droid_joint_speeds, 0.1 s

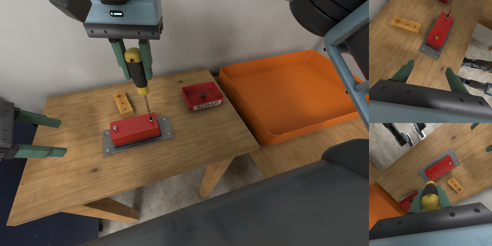R joints 139 13 -84 86 110 -101 -84, 476 -10 214, -3 3 -100, 33 94 2, 31. L joints 137 69 -102 123 111 -58 -24, 450 205 108, 15 -55 -82, -96 -26 0, 80. Torso joints 367. Base. Camera 198 -22 399, 56 -17 -81, -30 -96 0

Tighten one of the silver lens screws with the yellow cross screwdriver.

[0.08, 0.03, -0.10, 0.07, 0.05, 0.13, 1.81, 1.00, 0.00, 0.00, 0.00, 0.00, 0.00, 0.00, 0.00, 0.28, 0.000, 0.000, 0.000, 0.00]
